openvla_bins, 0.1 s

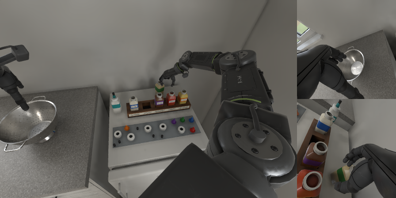R 114 -90 814, 0 69 73, -97 -19 18, 45, tips 12 10 104, 20 68 105, 5 68 106, -9 34 53, -18 33 48. L -329 -9 341, 0 68 73, 67 55 -51, 81, tips 13 10 103, 18 -89 104, 3 -90 105, -11 -90 102, -24 -88 86. Base. Head -42 47. Camera 692, 0 -68 -73

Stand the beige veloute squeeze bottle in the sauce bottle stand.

122 121 137 129 141 142 145 128 128 128 128 128 128 128 128 128 128 128 129 128 128 128 128 128 128 128 128 128 255 128 128 128 128 128 128 128 128 128 128 128 128 128 128 128 128 128 128 128 128
